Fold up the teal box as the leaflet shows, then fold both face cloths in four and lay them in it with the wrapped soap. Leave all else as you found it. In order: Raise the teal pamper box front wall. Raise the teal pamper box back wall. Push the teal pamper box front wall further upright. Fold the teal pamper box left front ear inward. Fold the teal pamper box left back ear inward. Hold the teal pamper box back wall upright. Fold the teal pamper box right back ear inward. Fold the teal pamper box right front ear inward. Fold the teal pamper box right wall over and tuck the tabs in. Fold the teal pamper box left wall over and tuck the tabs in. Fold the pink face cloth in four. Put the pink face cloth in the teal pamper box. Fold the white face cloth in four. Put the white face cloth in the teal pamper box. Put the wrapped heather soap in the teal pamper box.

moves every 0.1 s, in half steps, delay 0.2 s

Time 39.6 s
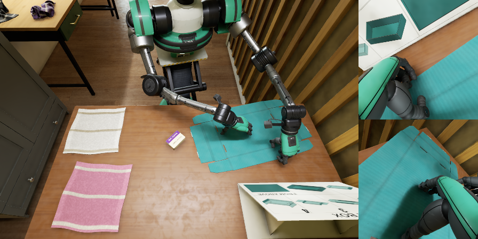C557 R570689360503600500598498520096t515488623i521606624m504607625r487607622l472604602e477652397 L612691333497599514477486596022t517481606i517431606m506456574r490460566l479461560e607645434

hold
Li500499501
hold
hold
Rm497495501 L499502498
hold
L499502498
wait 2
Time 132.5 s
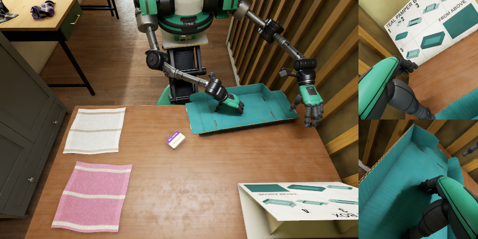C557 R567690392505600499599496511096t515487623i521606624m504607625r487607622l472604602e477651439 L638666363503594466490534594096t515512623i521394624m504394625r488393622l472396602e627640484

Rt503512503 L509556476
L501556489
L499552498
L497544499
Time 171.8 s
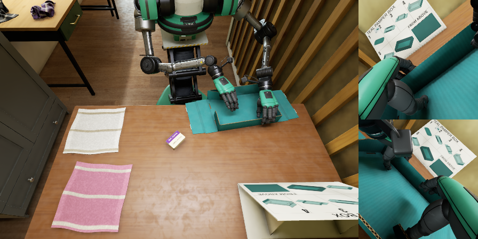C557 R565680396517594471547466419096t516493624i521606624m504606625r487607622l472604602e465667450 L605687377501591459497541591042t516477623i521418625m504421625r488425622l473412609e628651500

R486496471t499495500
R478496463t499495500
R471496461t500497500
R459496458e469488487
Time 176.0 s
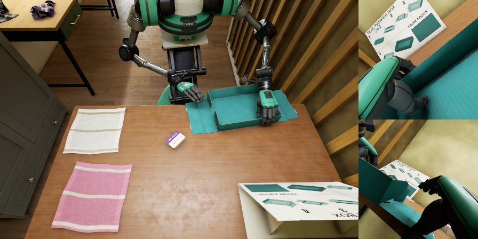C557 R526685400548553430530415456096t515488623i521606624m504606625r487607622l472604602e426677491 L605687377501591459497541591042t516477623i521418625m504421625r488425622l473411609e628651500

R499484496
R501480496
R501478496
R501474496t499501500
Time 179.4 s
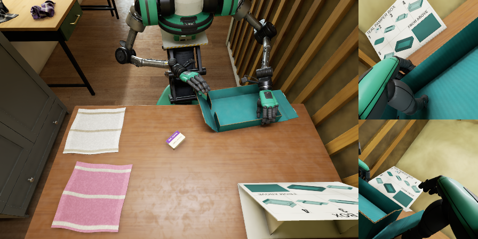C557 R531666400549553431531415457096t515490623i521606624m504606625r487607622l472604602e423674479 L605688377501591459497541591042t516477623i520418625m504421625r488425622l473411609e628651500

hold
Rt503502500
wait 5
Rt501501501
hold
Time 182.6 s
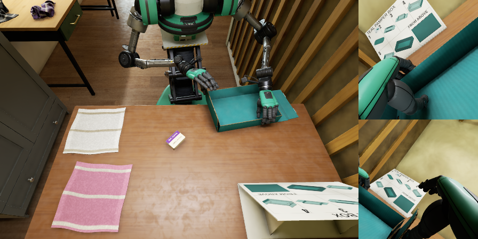C557 R539659398549553431531415457096t515490623i521606624m504606625r487607622l472604602e430674471 L605688377501591459497541591042t516477623i520418625m504421625r488425622l473411609e628651500

R521496502t502502500
R519498500
R513500500
Rt504502501
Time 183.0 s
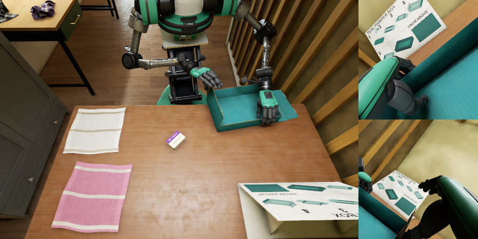C557 R544658399549553430531415457096t514491623i521606624m504606625r487607622l472604602e434675470 L605688377501591459497541591042t516477623i520418625m504421625r488425622l473412609e628651500

Rt505501501
hold
Rt506502501
Rt506502500
Rt506502500
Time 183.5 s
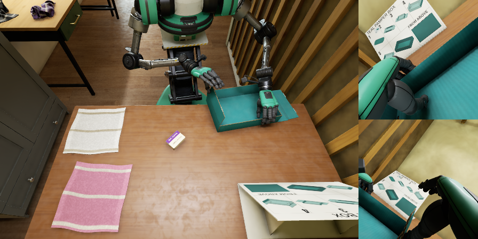C557 R544658399549553431531415457096t513490623i521606624m504606625r487607622l472604602e436676470 L605688377501591459497541591042t516477623i520418625m504421625r488425622l473412609e628651500

Rt506502500
Rt506502501
hold
Rt506502501
Rt507502501
hold
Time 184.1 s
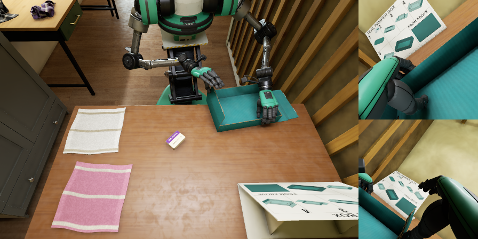C557 R544658399549553431531415457096t514490623i521606624m504606625r487607622l472604602e435675469 L605688377501591459497541591042t516477623i520418625m504421625r488425622l473411609e628651500

hold
hold
hold
hold
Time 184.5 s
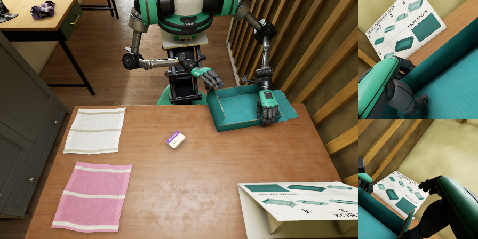C557 R544658399549553431531415457096t515490623i521606624m504606625r487607622l472604602e435675469 L605688377501591459497541591042t516477623i520418625m504421625r488425622l473411609e628651500

Rt506501500
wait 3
Rt506502500
Rt505502500
Rt505502501
hold
Rt504502501
hold
Rt504502500
hold
hold
Rt504502501
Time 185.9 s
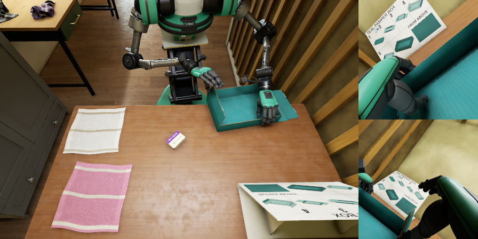C557 R544658399549553431531415457096t515490622i521606624m504606625r487607622l472604602e435675469 L605688377501591459497541591042t516477623i520418625m504421625r488425622l473411609e628651500

hold
hold
hold
hold
Rt504502500
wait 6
R488506495t504502501
R473510494
R465514494
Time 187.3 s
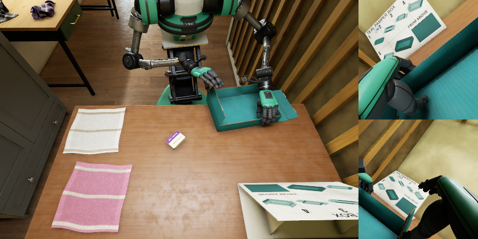C557 R544658399549553431531415457096t515491622i521606624m504606625r487607622l472604602e435675470 L605688377501591459497541591042t516477623i520418625m504421625r488425622l473411609e628651500

R465516494e464490513
R465520496
R464524499
R463530501
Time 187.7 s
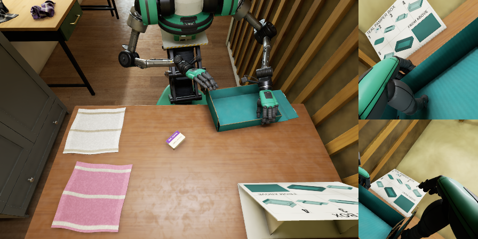C557 R537661398549553431531415457096t517493623i521606624m504606625r487607622l472604602e430674472 L605688377501591459497541591042t516477623i520418625m504421625r488425622l473411609e628651500

R462534500t500501500i500498501m500498500r500498500l500499501
R458530494503494501500t499499500i500499500m500499500r500499500
R453524492505484503500t498498501i500498501m500498500r500498500l500498501
R446514490505476503500t497498500
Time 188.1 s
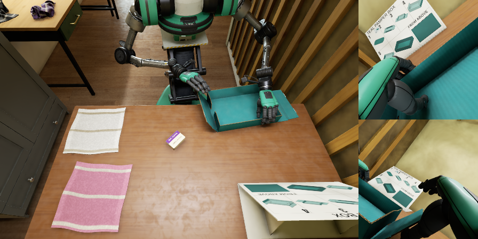C557 R529666399549553431531415457096t518493623i521605625m504605625r487606622l472604603e423673478 L605688377501591459497541591042t516477623i520418625m504421625r488425622l473411609e628651500

R443510487506472505500t498501501i500497501m500496500r500497500l500498501
R448506481506468505500m500497500r500497500
R455504477504466505500t500504500i500496500m500497500l500501500
R464504474504466507500t500506501i500498500r500497500l500498501
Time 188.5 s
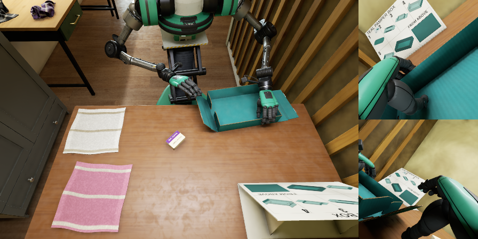C557 R520669398557556440539417460096t515491624i521603625m504603625r488604622l472602604e411665480 L605688377501591459497541591042t516477623i520418625m504421625r488425622l473411609e628651500

R474502471504466507500t500517503i500493502m500496501r500495500l500495502
R479500467504464507500t500502500i500497500m500496500l500499501
R481500466504464507500t500508501i500495501r500495500l500498501e506484460
R479500467504466507500t500492498i500504499r500498500
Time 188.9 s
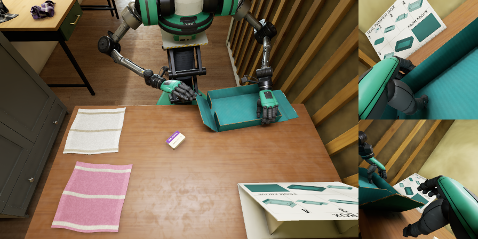C557 R512669393568560459552420470080t515502626i521597627m504599626r488598622l472596607e405657476 L605688377501591459497541591042t516477623i520418625m504421625r488425622l473411609e628651500

R481502468504466507500t500498499i500499499m500495500r500495500l500497501
R486504469502466508500i500500499m500495500
R492506469502468508500t500501499i500496499m500495500r500495500l500496501
R499510471502472508500t500502499i500497499m500496500
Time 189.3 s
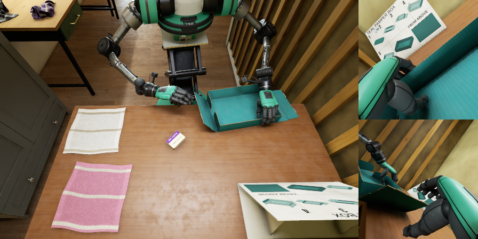C557 R508669388573564478562424482080t515499625i521595626m504594625r488593622l473593608e407654467 L605688377501591459497541591042t516477623i520418625m504421625r488425622l473411609e628651500

R504514472501474508500t500503500i500496500m500495500r500496500l499499500
R507516475501474508500t500505500i500495500
R507516475501476508500t500506500i500494500m500496500r500496500l499500499
R507514475501478508500i500495500
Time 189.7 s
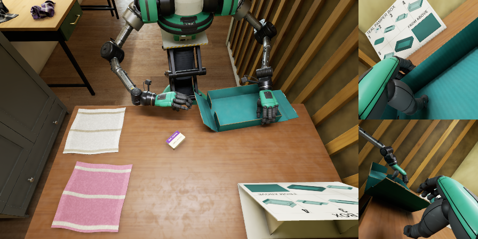C557 R508672383573568493568427494072t515502624i521591625m504588625r488589622l473586610e414653457 L605688377501591459497541591042t516477623i520418625m504421625r488425622l473411609e628651500

R505512477501480508500t500505500i500495500m500497500r500497500l499501499
R506512479500482506500t500509500i500495500m500497500r500498500l499502499
R506512479500484506500t501520498i500489499m500494499r500497500l499501498
R507512481500484506500t500501500i500499500m500499500l499503498
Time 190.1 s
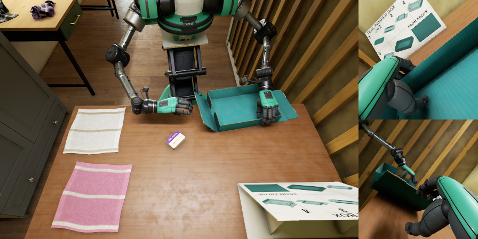C557 R509674379570571503571430504062t515508624i521585625m504585625r488585622l473583611e423652448 L605688377501591459497541591042t516477623i520418625m504421625r488425622l473411609e628651500

R505508484500486506500m500499500l500501499
R503506489501490504500t499491501m500501501l500501499
Ri500501500
R501502497500500500500
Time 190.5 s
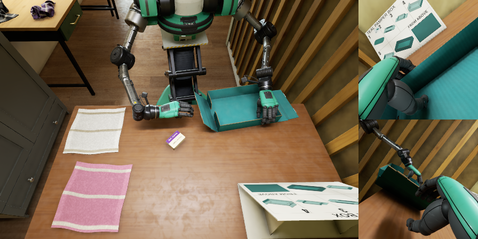C557 R509676376566574511573433513053t515513624i521581625m504582625r488583622l472585609e432649441 L605688377501591459497541591042t516477623i520418625m504421625r488425622l473411609e628651500

hold
hold
R501500497
hold
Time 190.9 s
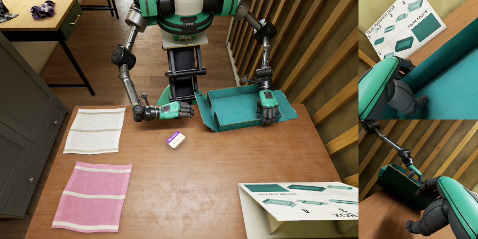C557 R509677376566574512573433513055t515511625i521582625m504582626r488583622l473584609e433649440 L605688377501591459497541591042t516477623i520418625m504421625r488425622l473411609e628651500

R504502499
R508508499
R513512500
R516514499
R519514500
R519514500
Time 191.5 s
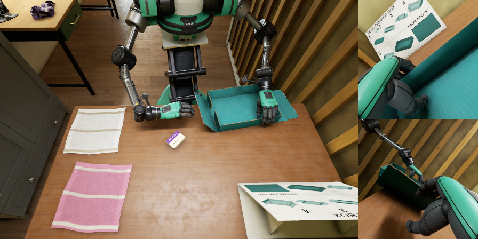C557 R511678376566574512573433513055t515511625i521582625m504582626r488583622l473584609e434649440 L605688377501591459497541591042t516477623i520418625m504421625r488425622l473411609e628651500

R521510502
R526504502
R528498504
R528492504
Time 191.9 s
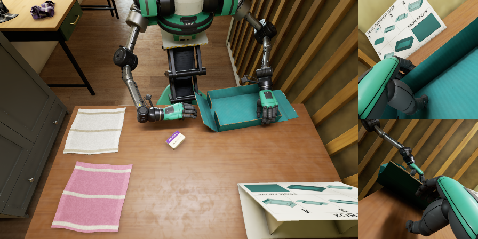C557 R514680376566574511573433513055t515511625i521582625m504582626r488583622l473584609e436650440 L605688377501591459497541591042t516477623i520418625m504421625r488425622l473411609e628651500

R528484504
R528478504
R530478503
R530478503
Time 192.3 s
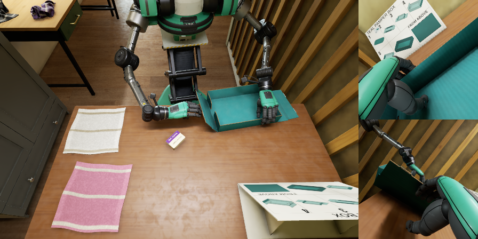C557 R520678378566574512573433513055t515511625i521582625m504582626r488583622l473584609e437650440 L605688377501591459497541591042t516477623i520418625m504421625r488425622l473411609e628651500

R533480504m499500499
R535482506m499501499
R537486505
R537488505
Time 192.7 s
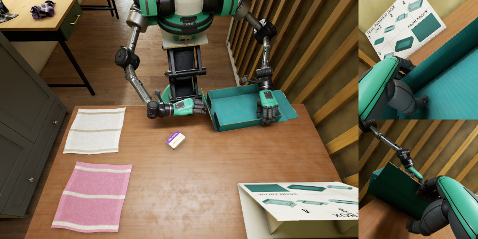C557 R525674379566574512573433513055t515511625i521582625m504581625r488583622l473584609e438650439 L605688377501591459497541591042t516477623i520418625m504421625r488425622l473411609e628651500

R537490505
R535494504
R533498504501500502500m501502501
R532498502500500506500
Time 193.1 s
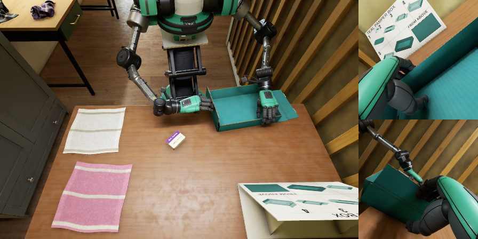C557 R533671380566574512573433513055t515511625i521582625m503581625r488583622l473584609e441649438 L605688377501591459497541591042t516477623i520418625m504421625r488425622l473411609e628651500

R530498503499500509500
R528500504499500509500
R527502504499500509500
R524506503499500509500
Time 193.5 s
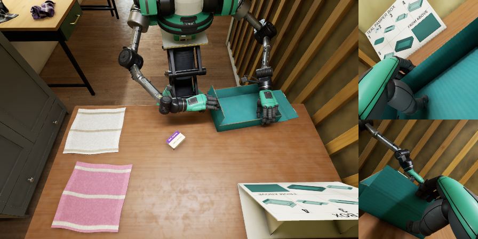C557 R539670381563577511575436513055t515511625i521581625m504582625r488583622l473584609e443648437 L605688377501591459497541591042t516477623i520418625m504421625r488425622l473411609e628651500

R524508503498500507500i500503501
R521510502498500507500i500504501
R517508501i500505501
R511506501i500506500
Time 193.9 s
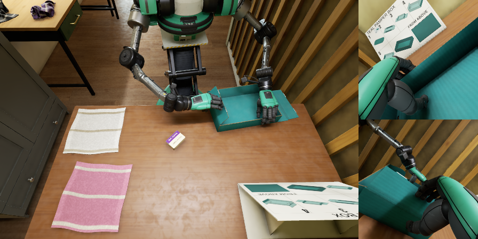C557 R542671382559580510579440514053t515511625i521579625m504581625r488583622l473584609e445647435 L605688377502591459497541591042t516477623i520418625m504421625r488425622l473411609e628651500

R506504500501500502500i500506500
Ri500506500m499501500
hold
Ri501505500
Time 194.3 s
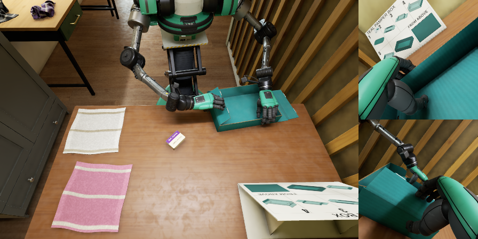C557 R544671382558581510580441514055t515511625i521580626m504582625r488583622l473584609e446647435 L605688377501591459497541591042t516477623i520418625m504421625r488425622l473411609e628651500

hold
Ri501505500
R506506500501498504500
R508508504500498506500t500499500i500505500r500501500l500501500
R510510505498498507500m501500500
R512514505499498509500
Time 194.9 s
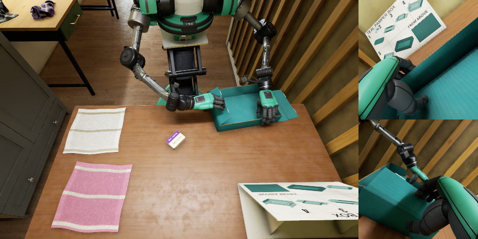C557 R544671382557581510580442514057t515511625i521583625m503583625r488583622l473584609e447646435 L605688377501591459497541591042t516477623i520418625m504421625r488425622l473411609e628651500

R516516503499498509500
R516520503499498509500t500501500i500499500m500499500r500499500l500499500
R516524503499498511500i500496500
R516526503498500513500t500503500m500498501r500497500l500497500
